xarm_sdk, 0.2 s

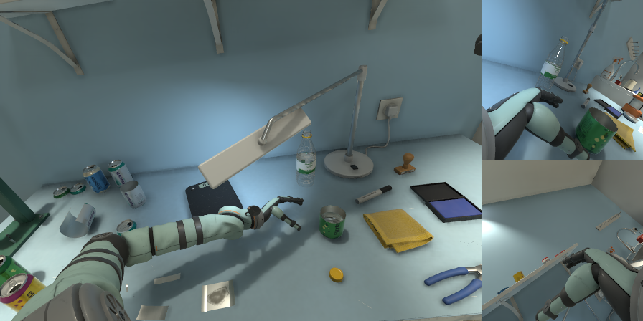R 389 47 550, 26 96 13, 90 -29 33, 81, tips 13 -10 103, 18 89 104, 3 90 105. L 553 305 59, 45 -84 -30, -88 -47 0, 81, tips 13 10 103, 18 -89 104, 3 -90 105. Camera 163 66 565, 54 63 -56, 69 -71 -14
right.set_servo_cartesian([388.7, 46.8, 550.2, 68.4, -69.3, -174.8])
right.set_gripper_position(850)
right.move_thumb(12.6, -10.3, 103.3)
right.move_index(17.8, 89.0, 104.3)
right.move_middle(3.4, 89.6, 105.3)
left.set_servo_cartesian([552.7, 304.8, 59.1, 179.2, -72.3, -61.0])
left.set_gripper_position(850)
left.move_thumb(12.7, 10.3, 103.3)
left.move_index(17.8, -89.0, 104.3)
left.move_middle(3.4, -89.5, 105.3)

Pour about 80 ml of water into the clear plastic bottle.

right.set_servo_cartesian([388.9, 46.7, 550.1, 68.2, -69.2, -174.7])
left.set_servo_cartesian([558.9, 292.2, 56.0, 179.3, -72.3, -61.1])
left.move_middle(3.4, -89.4, 105.3)
